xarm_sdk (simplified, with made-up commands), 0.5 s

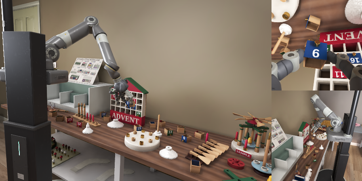R 317 -468 229, 36 -33 -87, 54 84 -9, 37, tips 0 -34 175, 30 96 176, 0 26 177, -30 97 176. Base. Camera -847 -867 517, 95 28 -16, 29 -96 5
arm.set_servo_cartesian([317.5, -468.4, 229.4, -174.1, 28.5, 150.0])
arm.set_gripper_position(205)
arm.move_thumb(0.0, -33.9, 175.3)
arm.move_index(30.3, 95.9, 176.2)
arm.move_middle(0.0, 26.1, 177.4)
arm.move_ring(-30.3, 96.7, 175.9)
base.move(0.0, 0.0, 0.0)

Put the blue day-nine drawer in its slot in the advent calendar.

arm.set_servo_cartesian([377.8, -362.7, 223.3, -174.4, 29.4, 170.9])
arm.set_gripper_position(122)
arm.move_thumb(0.0, -3.4, 164.5)
arm.move_index(30.3, 95.8, 176.3)
arm.move_middle(0.0, -18.0, 155.4)
arm.move_ring(-30.3, 97.0, 175.7)
